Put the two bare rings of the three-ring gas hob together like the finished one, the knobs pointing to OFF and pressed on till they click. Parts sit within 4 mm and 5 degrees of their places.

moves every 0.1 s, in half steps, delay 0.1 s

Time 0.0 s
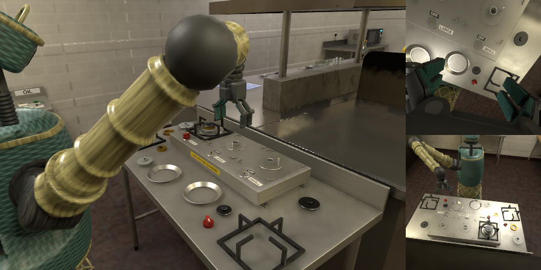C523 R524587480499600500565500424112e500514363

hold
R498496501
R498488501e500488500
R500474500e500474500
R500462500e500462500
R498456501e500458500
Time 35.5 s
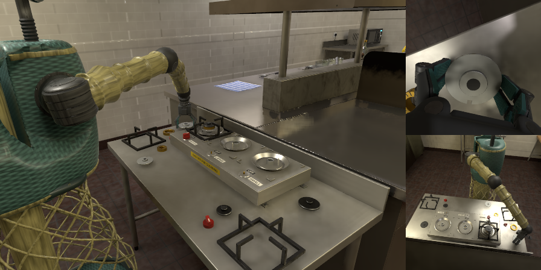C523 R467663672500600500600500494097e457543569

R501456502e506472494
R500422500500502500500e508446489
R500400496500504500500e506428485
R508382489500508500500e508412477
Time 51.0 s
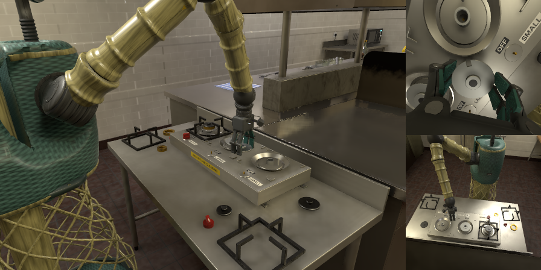C523 R541631517499600500429499429077e502477454

R590506473501524497500e524532485
R573508478501516497500e519528494
R556508485499512498500e516526496
R534510491
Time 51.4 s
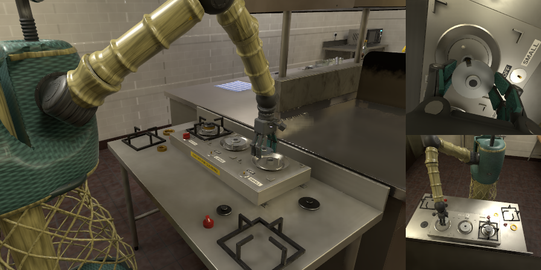C523 R561632511499600501417500444077e508485450

R518510495
R506506499
hold
hold
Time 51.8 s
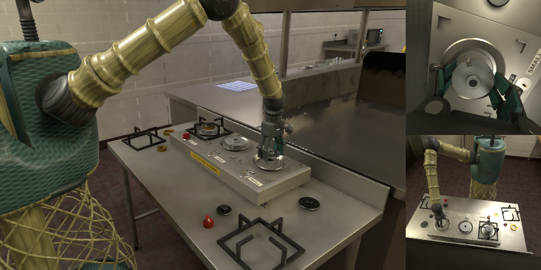C523 R567634509499600500415500447077e510488450

hold
hold
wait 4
R500500500
R500504500500496500500
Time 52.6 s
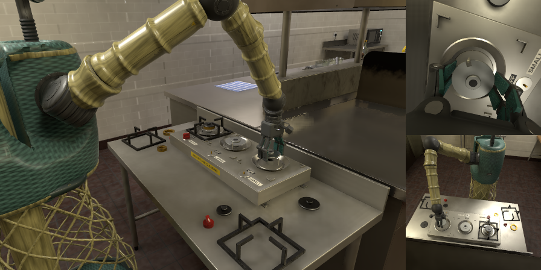C523 R567634509500600500416500446077e510488450

R501508502499494498500
R500510500
R498510501
R498510501
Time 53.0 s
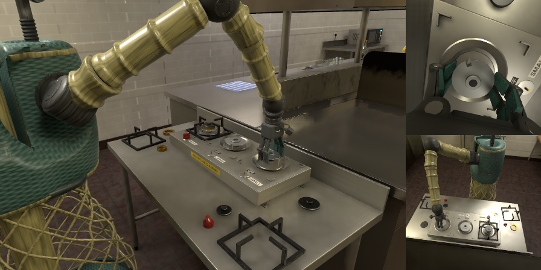C523 R567637509500600500417500444077e510489451

R498510501
R498510501
R498510501
R498510501
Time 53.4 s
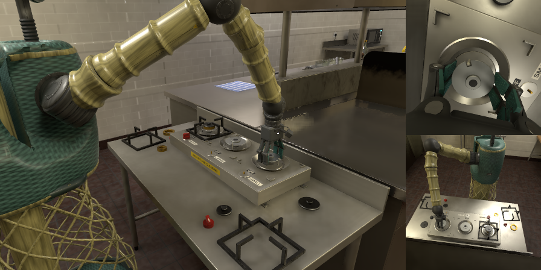C523 R567639509500600500417500444077e511490452

R500510500
R500508500
hold
hold
R498498501
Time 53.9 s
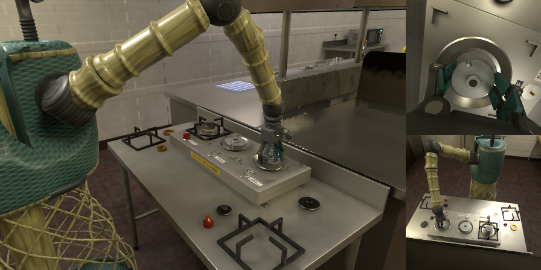C523 R567641509500600500417500444077e512492453

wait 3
R500500500500500500519
hold
hold
R498498501
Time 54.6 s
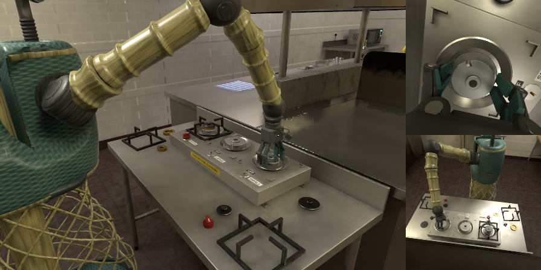C523 R567641509500600500417500444096e512492453

R498492501
R498474501
R494452506498498501500
R481430520498492501500e476460486
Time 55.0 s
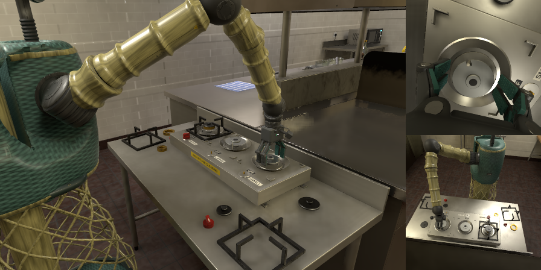C523 R567639509500600500417500444097e511490452

R462420539500484500500
R440436565500476500500
R422460586500470500500e477468540
R415482599498466501500e482480551
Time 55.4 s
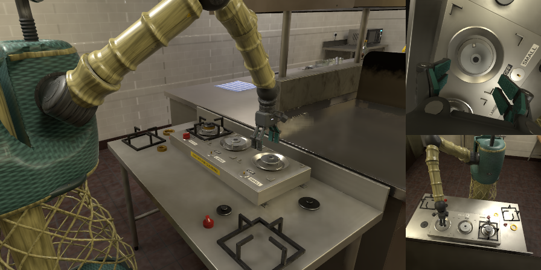C523 R560624517500600500424500435097e505481452

R414494600498462501500e488488557
R413500598501460502500e490494560
R413498598501456502500e492496559
R413498598500454500500e492502559
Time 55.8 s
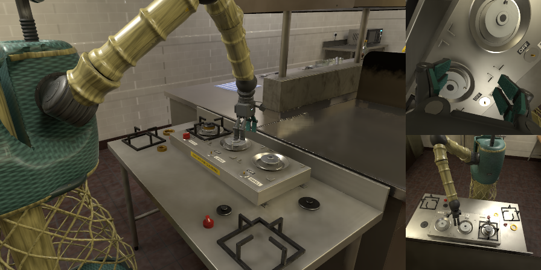C523 R541622538500600499444499417097e502477465

R413500598500452500500e493504561
R413502598501450502500e493508561
R413500598501448502500e493510561
R413500598501448502500e492514564
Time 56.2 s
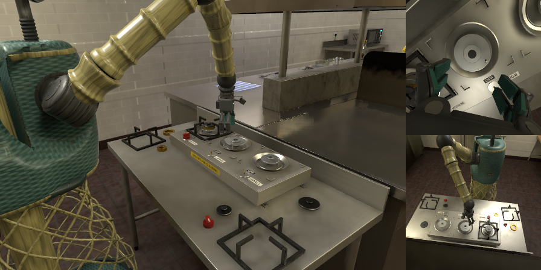C523 R523622559501600499477499403097e499477479

R413500598501448502500e490516565
R414500597501446502500e490520565
R414500597503446501500e489524568
R414500597502446499500e487526569
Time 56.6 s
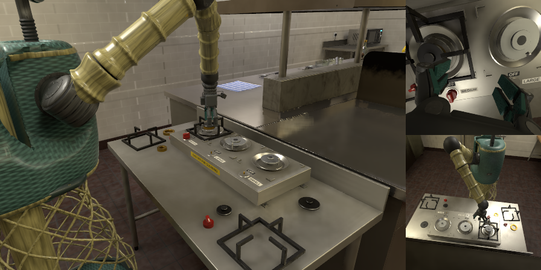C523 R504622580500600499516499401097e497481494

R413500598500446500500e485530572
R413500598501448502500e483530573
R413500598501448502500e480532572
R414500597501450502500e477536574
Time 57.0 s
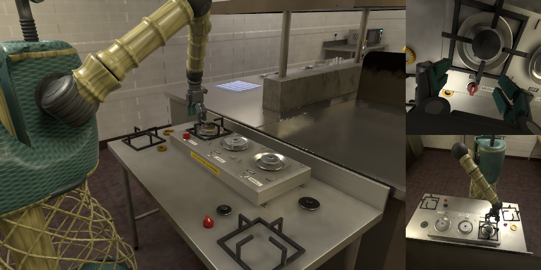C523 R485622602500600499554499416097e493487510

R414500597502452499500e471536575
R413500598502454499500e466536576
R412502597501456502500e465542577
R414506597501458502500e461546579
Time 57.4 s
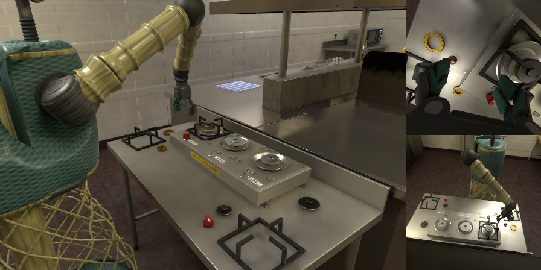C523 R467622623501600500581499441097e487494527

R417518594502462499500e457552579
R421540589502466499500e453562581
R431560577500470500500e457572576
R452576554501474502500e471572559
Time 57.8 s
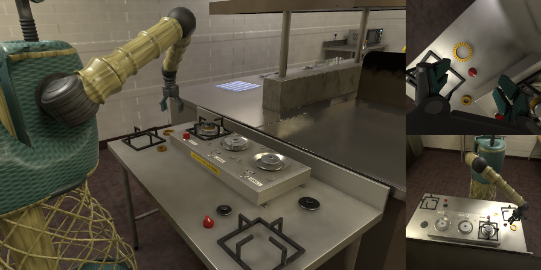C523 R449626643500600499594500467097e477506544

R473578531503482501500e483560539
R492560511502490499500e494544522
R499536503
hold
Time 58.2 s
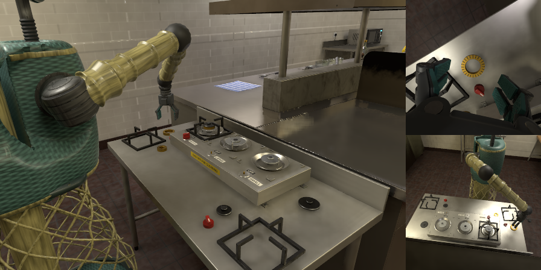C523 R442641651500600499598500481097e473519554

hold
R502500499
hold
hold
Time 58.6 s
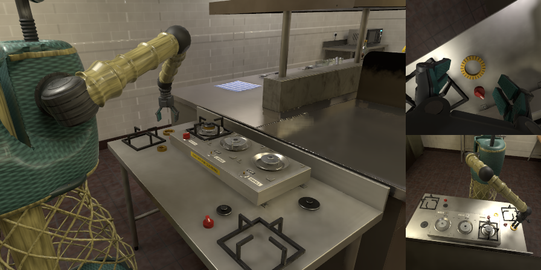C523 R442643651500600499598500481097e473521554

hold
R498526496
R497554495
R498576496
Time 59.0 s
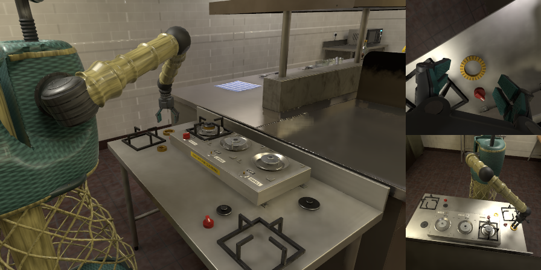C523 R442647650500600499598500481097e473521555

R500576500e499550514
R499560498502500499500e503544510
R499536498e501526506
R500514500e499508503
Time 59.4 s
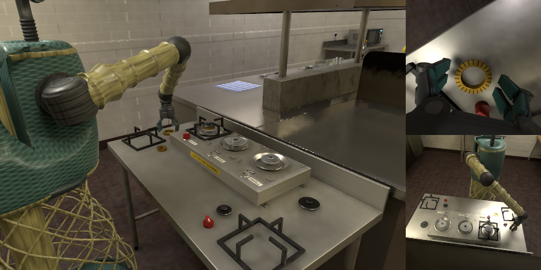C523 R441661650500600500598500481097e472531558

R500504500e498500501
Re500500500
hold
hold
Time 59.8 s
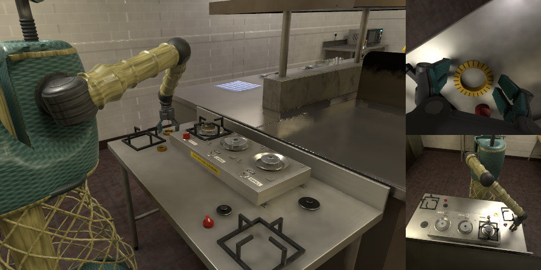C523 R441662650500600500598500481097e472532558

R500498500500500500464
hold
hold
hold
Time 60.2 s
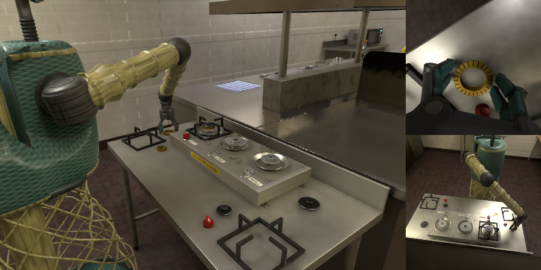C523 R442662650500600500598500481075e472532558

hold
hold
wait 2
R500482500
R500458500
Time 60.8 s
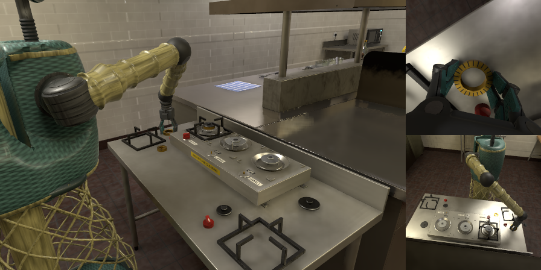C523 R442662650500600500598500481071e472532558

R500424500
R498400496e509438475
R507384492
R517382481
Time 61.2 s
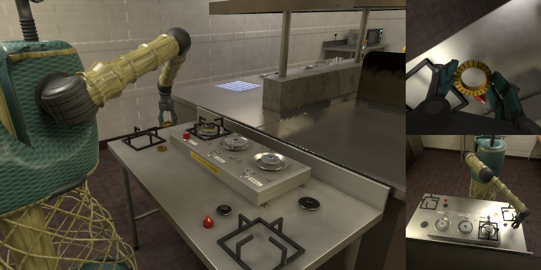C523 R442645650501600501598500481071e473522555

R535388465e532426441
R552404446
R572432428
R584458417e563460415
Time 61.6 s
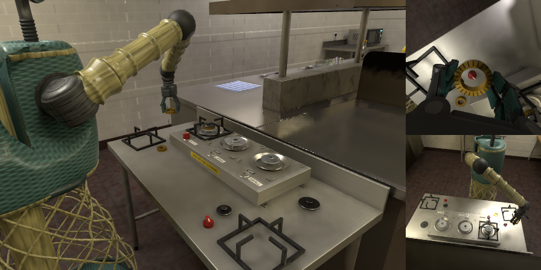C523 R450623641501600501598500481071e479506543

R589482412e566476413
R592496410e562482413
R591500409498500501500e557486414
R590498410e554488411
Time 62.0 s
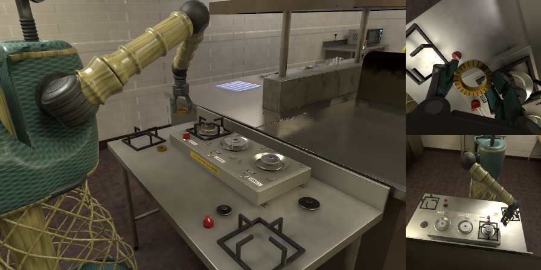C523 R470619623500600501598500481071e492499525

R590498410e549492411
R591498411e546494409
R591498411e543496408
R590498410e538498408
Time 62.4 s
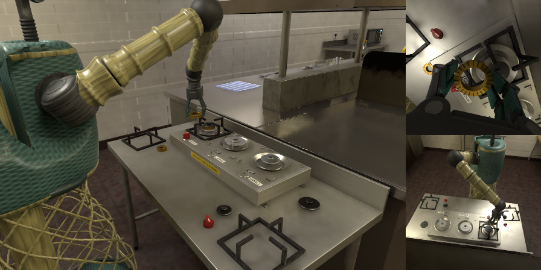C523 R489619603500600501598500481071e503497505

R588498411e536500407
R588498411e531504407
R589498412e529506407
R591500411e525510409
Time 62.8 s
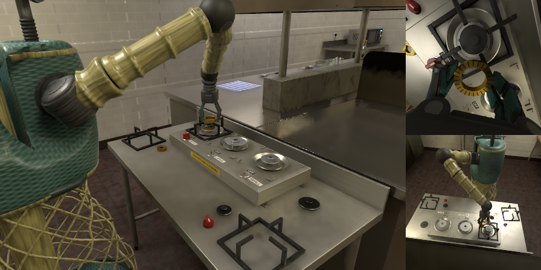C523 R508619584500600501598500481071e511497484

R587504413e523514412
R583508418e519518419
R572516428e516520434
R560526439e514522451
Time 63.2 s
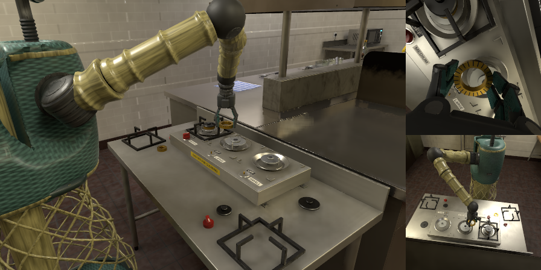C523 R527621566499600501598501481071e516501465

R543534458e511522471
R527536474e509520488
R512530489e506514499
R503520496e505512504
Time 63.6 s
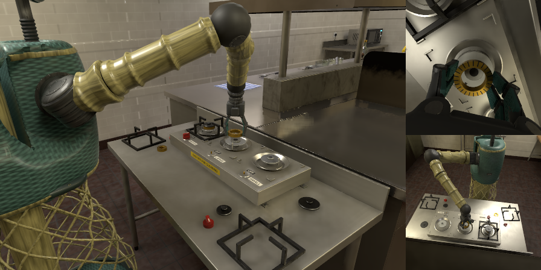C523 R535629557500600500598500481071e519506457

Re501504502
hold
hold
hold
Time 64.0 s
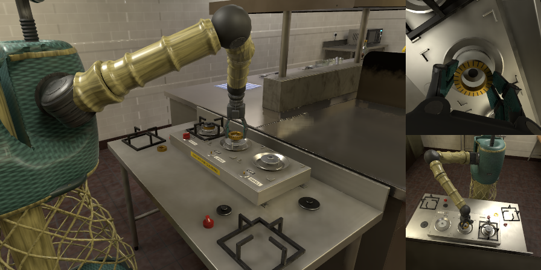C523 R535631557500600500598500481071e519507457

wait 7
R499508503
R499516503499500498500
R499520503
R498516501
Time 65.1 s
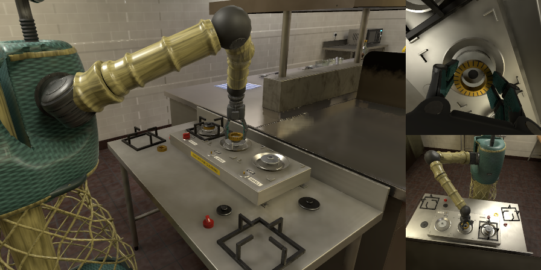C523 R535633557500600500598500481071e520508459

R498512501
R498510501
R498508501
R498504501
